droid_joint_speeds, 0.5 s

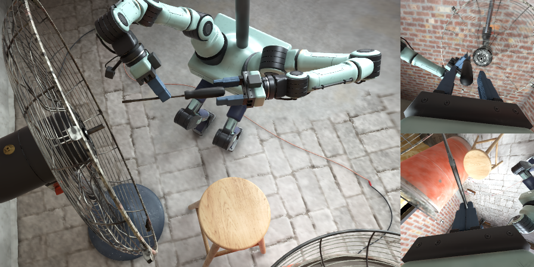R joints 2 25 66 44 -23 93 -98, 399 -6 983, 11 68 -73, -64 -51 -57, 5. L joints -72 -47 -33 124 7 17 -58, 308 118 975, 61 -79 1, 79 61 9, 50. Torso joints 18. Camera 762 321 1775, -36 -21 -91, -51 86 1

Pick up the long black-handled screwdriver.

[0.00, 0.00, 0.00, 0.00, 0.00, 0.00, 0.00, 1.00, -0.05, 0.04, -0.03, -0.01, 0.00, -0.04, -0.01, 0.46, 0.000]
